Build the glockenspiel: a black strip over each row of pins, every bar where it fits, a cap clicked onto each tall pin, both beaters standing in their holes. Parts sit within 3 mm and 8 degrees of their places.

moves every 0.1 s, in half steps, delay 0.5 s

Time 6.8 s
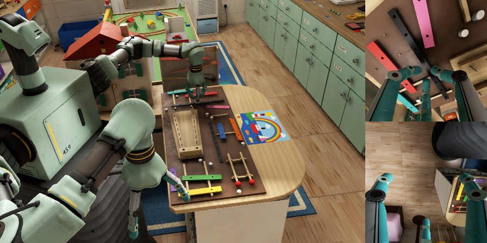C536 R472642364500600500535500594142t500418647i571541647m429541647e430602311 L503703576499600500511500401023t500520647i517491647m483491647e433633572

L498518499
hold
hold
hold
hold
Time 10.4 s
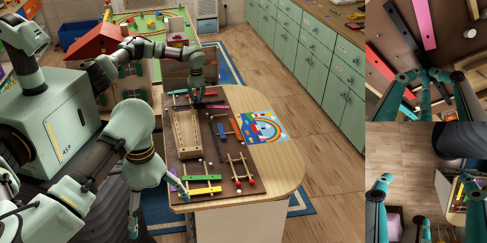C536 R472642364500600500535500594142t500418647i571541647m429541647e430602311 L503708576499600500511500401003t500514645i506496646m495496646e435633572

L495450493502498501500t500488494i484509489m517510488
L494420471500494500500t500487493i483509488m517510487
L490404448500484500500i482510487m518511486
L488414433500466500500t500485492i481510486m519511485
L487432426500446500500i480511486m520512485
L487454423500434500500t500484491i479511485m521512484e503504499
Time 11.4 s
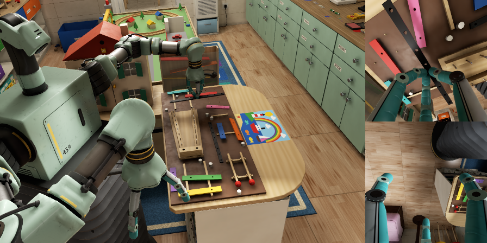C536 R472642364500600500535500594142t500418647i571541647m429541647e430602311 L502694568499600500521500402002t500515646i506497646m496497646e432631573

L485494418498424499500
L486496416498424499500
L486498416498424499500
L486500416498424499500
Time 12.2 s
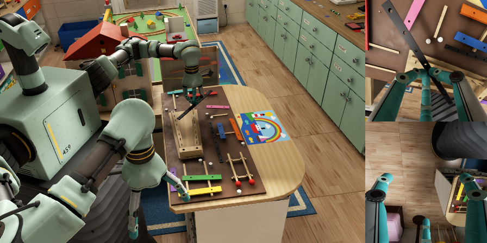C536 R472642364500600500535500594142t500418647i571541647m429541647e430602311 L499689543501600499584499446002t500515646i506497646m496497646e433634572

L489530443498464499500
L490526464
hold
L495504493
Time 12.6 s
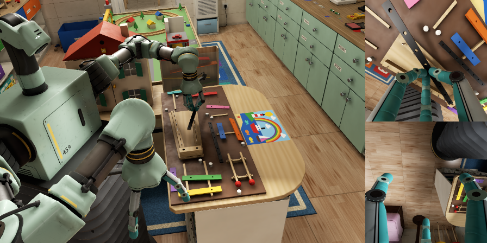C536 R472642364500600500535500594142t500418647i571541647m429541647e430602311 L497690531502600500599498484002t500515646i506497646m496497646e437632571

hold
hold
hold
L498500499498498499500
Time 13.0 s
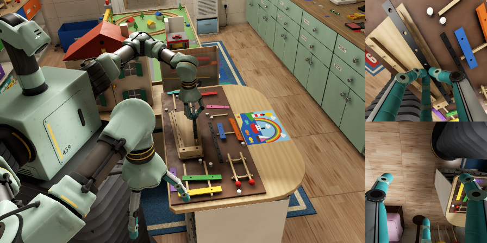C536 R472642364500600500535500594142t500418647i571541647m429541647e430602311 L496694522502600500600498503002t500515646i506497646m496497646e443628570

L501504498
L501508498497496501500
L501510498
L498510499
L498512499
L498512499
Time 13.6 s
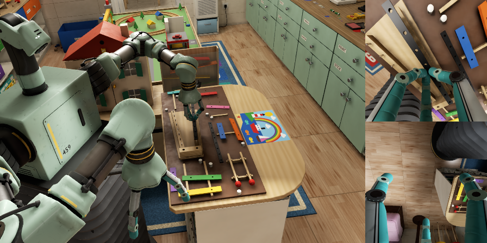C536 R472642364500600500535500594142t500418647i571541647m429541647e430602311 L496695521502600500600498504002t500515646i506497646m496497646e443627570

L498512499
L498510499
L496510500
L497512498
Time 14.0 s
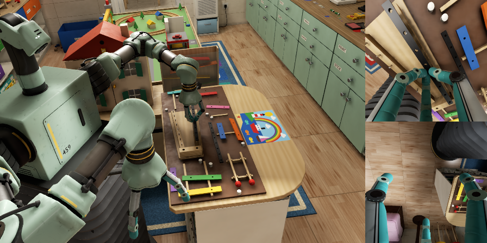C536 R472642364500600500535500594142t500418647i571541647m429541647e430602311 L496697521502600499600498506002t500515646i506497646m496497646e444627570

L498512499
L498512499
L498510499
L497508498
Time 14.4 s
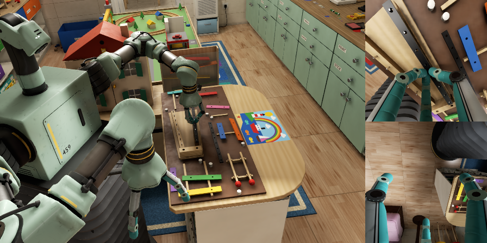C536 R472642364500600500535500594142t500418647i571541647m429541647e430602311 L496699521502600499600498506002t500515646i506497646m496497646e444627569

hold
hold
hold
L497498501m521512484
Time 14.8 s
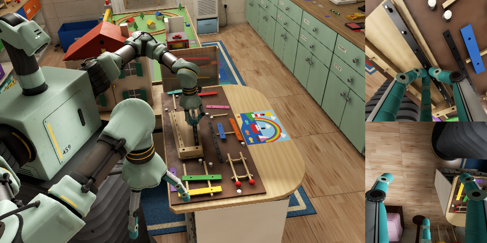C536 R472642364500600500535500594142t500418647i571541647m429541647e430602311 L496702521502600499600498506002t500515646i506497646m496497646e445627569

L497494501t500488494i486507490m513508489
L497492501t500498498i500499497m499500497
L498484499t500504500i510494500m488494500
L503466490t500506501i511493502m488493502
L513448477m490494502
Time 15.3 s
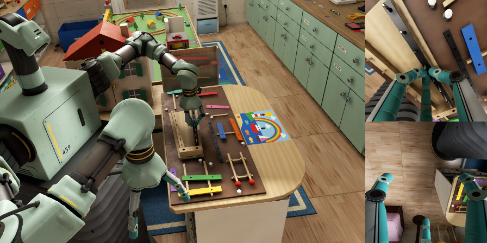C536 R472642364500600500535500594142t500418647i571541647m429541647e430602311 L496703521502600499600498506002t500515646i506497646m496497646e445627569

L539442449t500502501
L564448417502496501500
L585468392
L595490379502494504500
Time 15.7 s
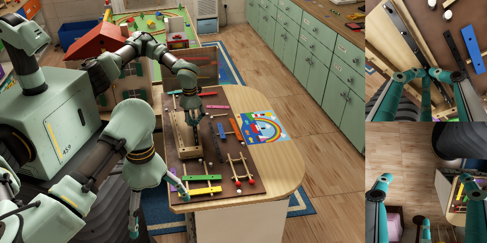C536 R472642364500600500535500594142t500418647i571541647m429541647e430602311 L496702521502600499600498506010t500516645i510494644m490495645e445627569

L590524383501494503500
L577552399501494503500
L550566429500494500500
L527566460
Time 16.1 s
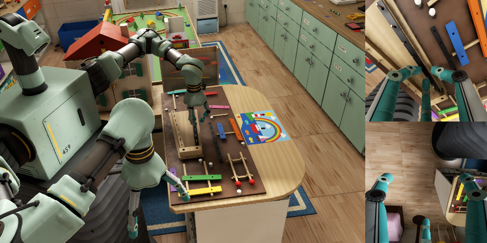C536 R472642364500600500535500594142t500418647i571541647m429541647e430602311 L503694513502600499600498507024t500520647i517490647m483490646e452623566

L510546483
hold
hold
hold
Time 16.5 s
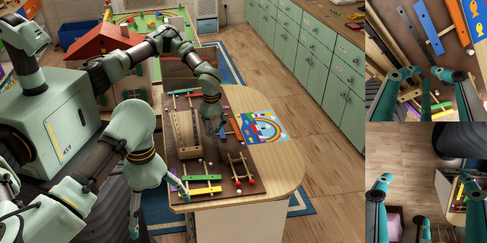C536 R472642364500600500535500594142t500418647i571541647m429541647e430602311 L517698496500600500600500510024t500520647i517490647m483490646e474616552

hold
hold
L497508501
L496518500
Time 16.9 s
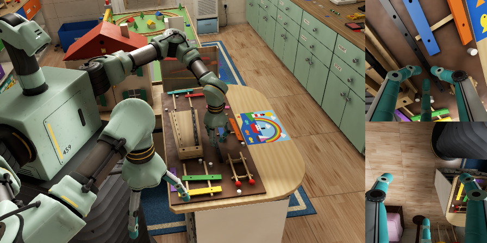C536 R472642364500600500535500594142t500418647i571541647m429541647e430602311 L519705493500600500599500511024t500520647i517490647m483490646e480619546

L496526500
L498526499
L498518499
hold
hold
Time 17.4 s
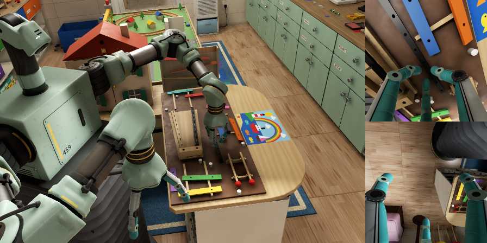C536 R472642364500600500535500594142t500418647i571541647m429541647e430602311 L519706493500600500599500511024t500520647i517490647m483490646e480619546

hold
Lt500495500i496502500m503502500
Lt500494500i495503500m504502500
Lt500494500m504502500
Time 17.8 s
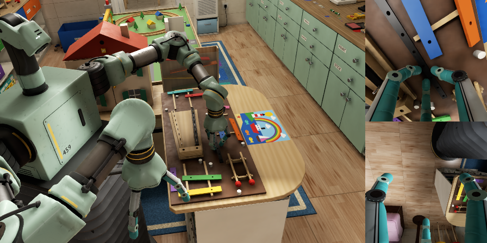C536 R472642364500600500535500594142t500418647i571541647m429541647e430602311 L519710493500600500599500511024t500520647i517490647m483490646e481621545

Lt500499500i495503500m504503500
Lt500500499i494504499m504503500
Li494504499m505503500
Li494504499m505503499
Li494504499m505503499
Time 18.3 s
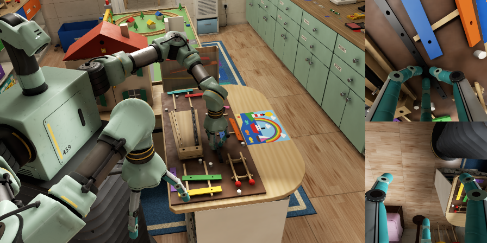C536 R472642364500600500535500594142t500418647i571541647m429541647e430602311 L519710493500600500599500511018t500516647i514491647m485491647e481621545

Li494504499m505504499
Lm505503500
Lm505503500
Lt500493497i492506494m507505495
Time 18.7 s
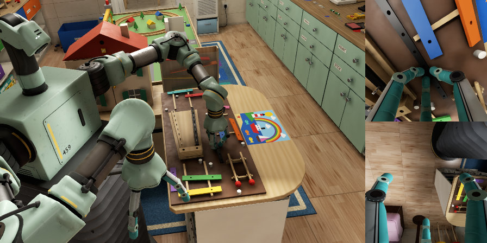C536 R472642364500600500535500594142t500418647i571541647m429541647e430602311 L519710493500600500599500511012t500517647i510493647m489493647e481621545

hold
Lt500492497i490506494m508505494
Li490506494
Lt500493497i489507493m510506494
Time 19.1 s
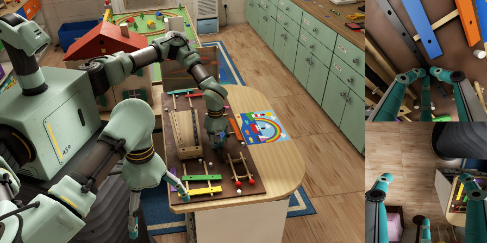C536 R472642364500600500535500594142t500418647i571541647m429541647e430602311 L519710493500600500599500511007t500518647i507495648m493495648e481621545

Lt500492497i488508493
Li487508492m512507493
Lt500491496i486509491m513508492
L497498501t500490495i485510490m514508491
L495480501t500489495i484510489m515509490
L491456504t500488494i483511488m516509489
L473422510t500487493i482511487m517510488
L450398519501500498500t500486493i481511487
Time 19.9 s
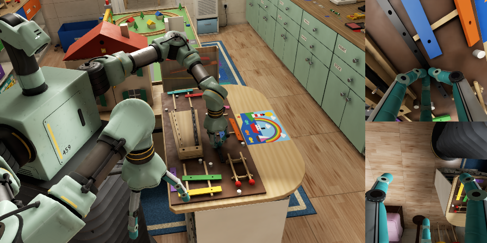C536 R472642364500600500535500594142t500418647i571541647m429541647e430602311 L519710493501600500599499511002t500514646i505496647m494496646e481621545

L414402533504498498500t500485492i481512485m519511486
L385422544505494496500t500484492i480512485
L362454555506492497500t500483491i479513484m521511485
L353478559507492495500i478513483m521512484
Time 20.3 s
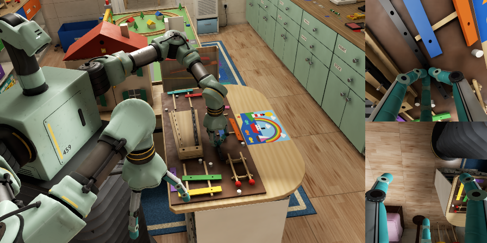C536 R472642364500600500535500594142t500418647i571541647m429541647e430602311 L519707493500600500599500511002t500514646i505497647m494497646e480621545

L356498558506494497500t500482490i477513482m522512483
L366512552506494497500
L396526540504496498500
L429532526
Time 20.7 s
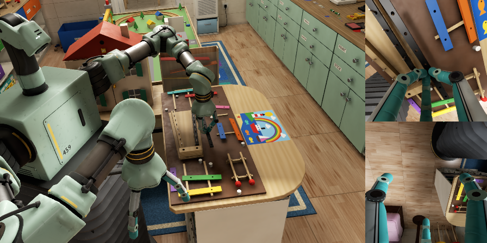C536 R472642364500600500535500594142t500418647i571541647m429541647e430602311 L506693499502600501599498513002t500514646i505497647m494497646e471617554

L463526513
hold
hold
hold
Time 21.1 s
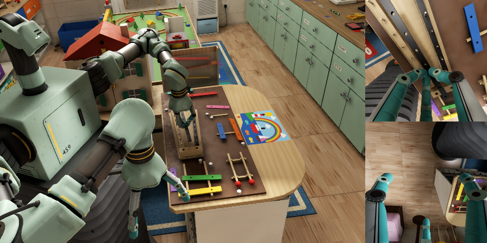C536 R472642364500600500535500594142t500418647i571541647m429541647e430602311 L485693508504600505599495516002t500514646i504497647m494497646e453623566

L496498500
hold
hold
hold
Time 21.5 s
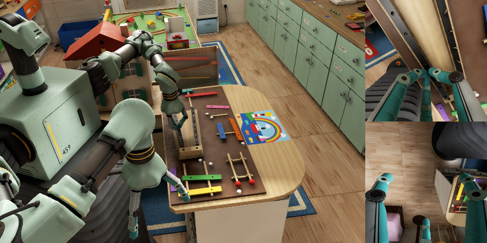C536 R472642364500600500535500594142t500418647i571541647m429541647e430602311 L478697510505600505598494517002t500514646i504497647m494497646e445626569

L498500499
L497504501
L497508501
L497510501
L498510499
L498510499
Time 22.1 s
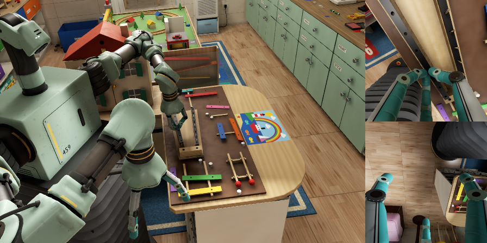C536 R472642364500600500535500594142t500418647i571541647m429541647e430602311 L478697510505600505598494517002t500514646i504497647m494497646e445626569

L498510499
L498510499
L497510501
L497510501
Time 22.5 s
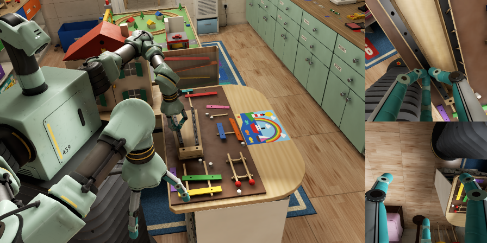C536 R472642364500600500535500594142t500418647i571541647m429541647e430602311 L478699510505600505598494517002t500514646i504497647m494497646e445626569

L498508499
hold
hold
hold
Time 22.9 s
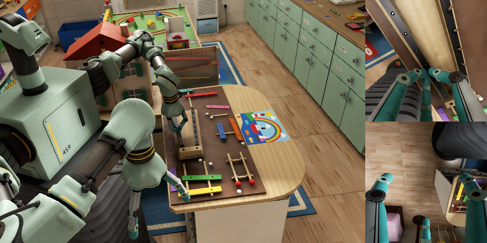C536 R472642364500600500535500594142t500418647i571541647m429541647e430602311 L478701510505600505598494517002t500514646i504497647m494497646e446626569

Li478513482
L498494499t500489494i487508489m513507490
L498492499t500501498i504498497m497498497
L500486500t500510500i516491500m486491500
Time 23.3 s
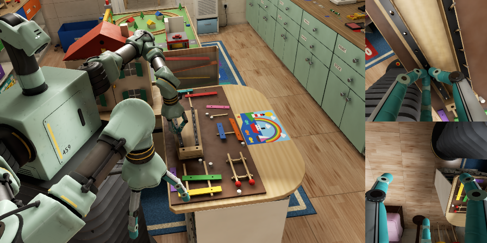C536 R472642364500600500535500594142t500418647i571541647m429541647e430602311 L478703510505600505598494517002t500514646i504497647m494497646e446626569

L509468501t500512501i517491502m485491502
L527452502i513492502
L567446508499500506500t500503501
L608450513497500512500
L641462516495502520500
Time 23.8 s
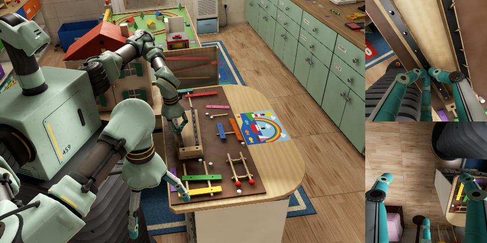C536 R472642364500600500535500594142t500418647i571541647m429541647e430602311 L478702510505600505598494517003t500515646i505497645m494497645e446626569

L658474517493502524500
L667486518492504526500
L667492518493502524500
L658498517492502521500
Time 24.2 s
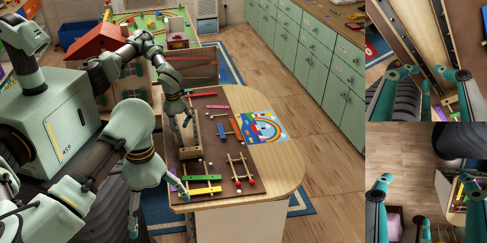C536 R472642364500600500535500594142t500418647i571541647m429541647e430602311 L481698511505600505598494517032t500526647i520488647m480488647e446625569

L648504516493502519500
L632514516494502518500
L615526513495502516500
L600536514496502514500
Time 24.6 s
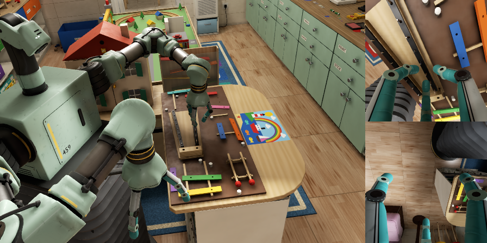C536 R472642364500600500535500594142t500418647i571541647m429541647e430602311 L505693514492600502598508516034t500525647i522487646m479488647e461621562

L577544510497502510500
L550550506
L526544503
hold
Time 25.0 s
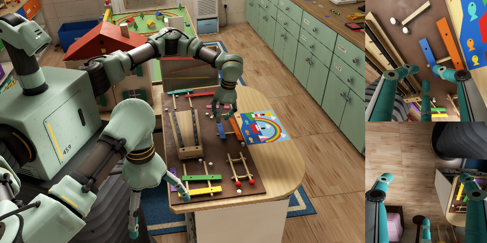C536 R472642364500600500535500594142t500418647i571541647m429541647e430602311 L529694517479598498597521514034t500525647i522487646m479488647e479618547

hold
hold
L497498498
hold
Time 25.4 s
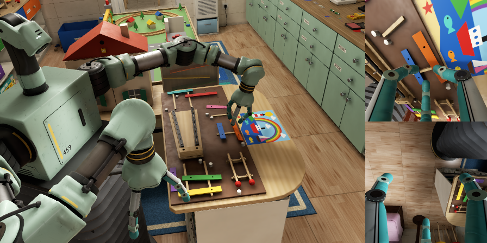C536 R472642364500600500535500594142t500418647i571541647m429541647e430602311 L541699518472596497595528512034t500525647i522487646m479488647e491623531

hold
hold
hold
hold
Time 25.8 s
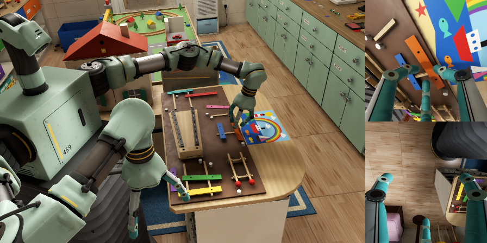C536 R472642364500600500535500594142t500418647i571541647m429541647e430602311 L544704519472596497595528512034t500525647i522487646m479488647e493626528

hold
L491506499
L487516499
L484522500
L487522499
L489516498
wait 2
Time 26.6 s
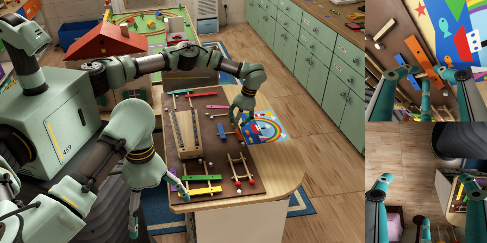C536 R472642364500600500535500594142t500418647i571541647m429541647e430602311 L544705519472596497595528512034t500525647i522487646m479488647e493626529

hold
L496498500500500504500t500495500i497502500m504503500
L497496501498500511500t500494500i496503500m505503500
L500496500499500513500t500497500m505503500
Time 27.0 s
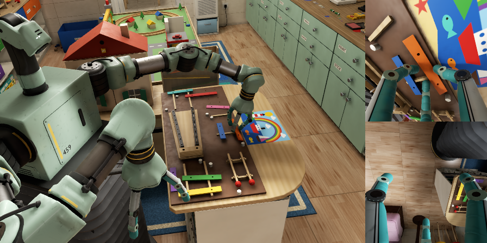C536 R472642364500600500535500594142t500418647i571541647m429541647e430602311 L542709519472596497595528512034t500525647i522487646m479488647e492628530

L501494498498500515500t500501499i496503500m505503499
L499494497500500512500i496503500m506504499
L497494498499500509500i496503500
L495494497499500506500i495503500m505503500
L492494498499500506500i495503500m504503500
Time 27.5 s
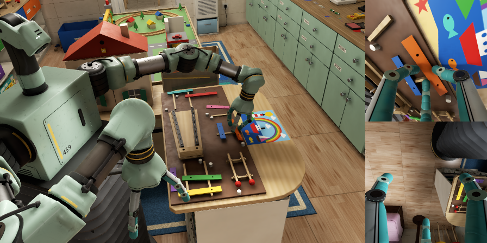C536 R472642364500600500535500594142t500418647i571541647m429541647e430602311 L542709519471596496595530512028t500522647i520488647m481489647e493629528

Li495503500m504503500
L492494498500500504500t500501500i495503499m505503499
L492496498500500504500i495503499m505503499
L492496498500500504500i495503499m500501499
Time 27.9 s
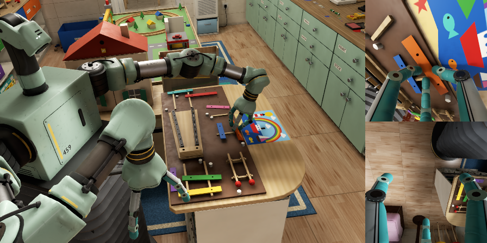C536 R472642364500600500535500594142t500418647i571541647m429541647e430602311 L542709519464593496592536512021t500522646i515491647m487492647e496631521

Li496503500m499500500
L492496498501500503500i495503500
Lt500493498i491506494m510506495
Lt500484493i482512485m521512486
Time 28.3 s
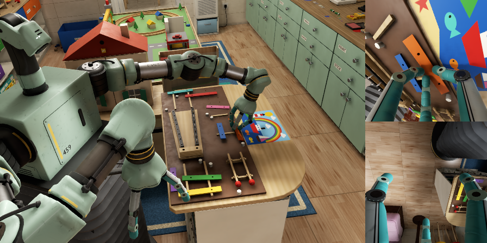C536 R472642364500600500535500594142t500418647i571541647m429541647e430602311 L542708519461592495591539512015t500523646i510494647m491494647e497632519

Lt500479490i476515478m527515479
hold
L494498499
hold
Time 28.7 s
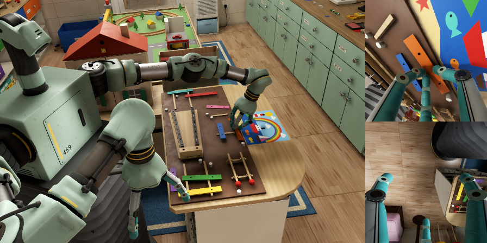C536 R472642364500600500535500594142t500418647i571541647m429541647e430602311 L542708519460591495591541512012t500524646i506495648m491495647e498633516

hold
hold
L491474499
L486450504
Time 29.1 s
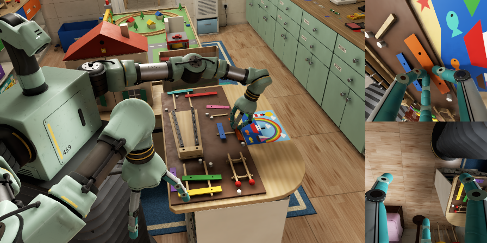C536 R472642364500600500535500594142t500418647i571541647m429541647e430602311 L542708519459591495590541512007t500523646i505496646m495496646e498633516

L471426511499508497500i476514480
L453418517500514496500
L438420524500526493500
L423432530500546488500
L414448533498566483500
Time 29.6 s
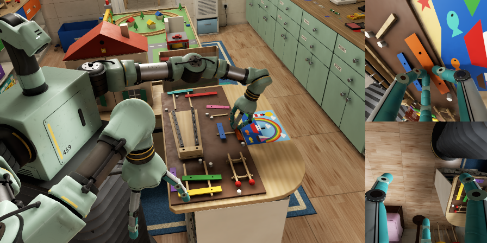C536 R472642364500600500535500594142t500418647i571541647m429541647e430602311 L542707519459591495590541512007t500523646i505497646m495497645e498633516

L405464537496580479500
L399476539491588479500
L398484541489590480500
L395490541487592479500
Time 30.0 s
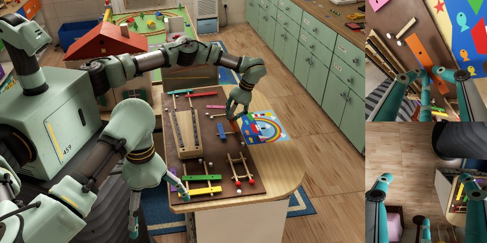C536 R472642364500600500535500594142t500418647i571541647m429541647e430602311 L535695522461592499592539504007t500523646i505497646m495497645e492622530

L397494542486592480500
L397498542482592483500
L396500544481592485500
L398502545479592488500
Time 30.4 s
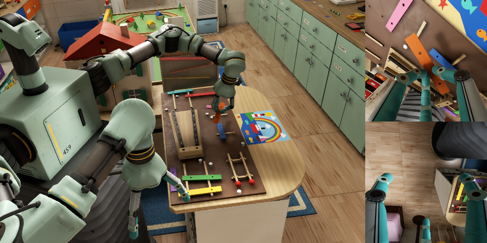C536 R472642364500600500535500594142t500418647i571541647m429541647e430602311 L522690529474596511589528465007t500523646i505497646m495497645e477615549

L397506547478590490500
L400514546481582493500
L418524538486562496500e385542519
L440530528492538498500e424534507
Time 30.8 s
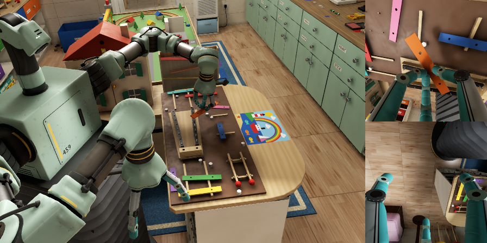C536 R472642364500600500535500594142t500418647i571541647m429541647e430602311 L507690536490599512563515424007t500523646i505497646m495497645e456621564

L466524515e460522502
L483514506e484510500
hold
hold
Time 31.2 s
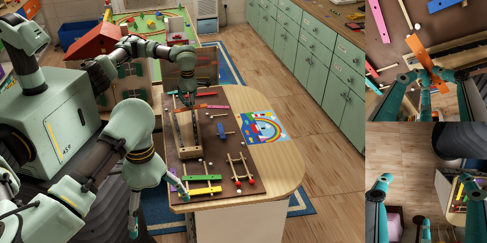C536 R472642364500600500535500594142t500418647i571541647m429541647e430602311 L491691543499600503523503403007t500523646i505497646m495497645e432632572

hold
hold
L497498501499500497500
L496500502500502496500
